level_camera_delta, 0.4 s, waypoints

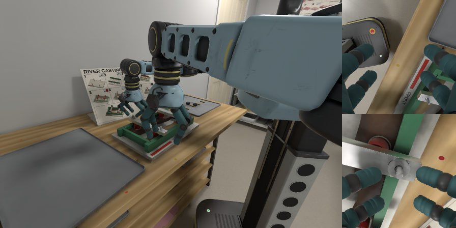R -159 295 654, 1 100 5, -94 -1 33, 32, tips 19 -24 109, 19 24 109, -19 24 109, -19 -24 109. L -7 205 351, 0 100 0, -95 0 32, 56, tips 19 36 131, 19 -36 131, -19 -36 131, -19 36 131. Base. Camera 376, 1 39 92, 100 -4 0

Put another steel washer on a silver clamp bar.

R512475518499500500500t500500500i500500500m500500499r500501500 L500500500500500500501i500500500m500500500r500500500 B500500500
